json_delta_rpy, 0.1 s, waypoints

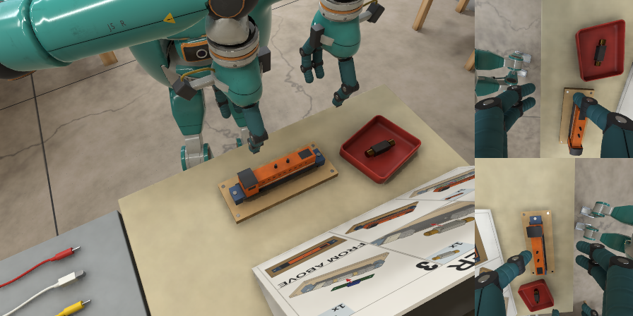R 452 65 1010, -3 -1 -100, -95 -30 3, 64, tips 0 -41 145, 12 40 147, -12 40 147. L 367 224 980, 0 -1 -100, 95 31 0, 55, tips 0 37 145, 12 -35 147, -12 -35 147. Base. Camera 786 51 1423, -55 0 -83, 13 99 -9

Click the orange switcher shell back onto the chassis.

{"done": true}
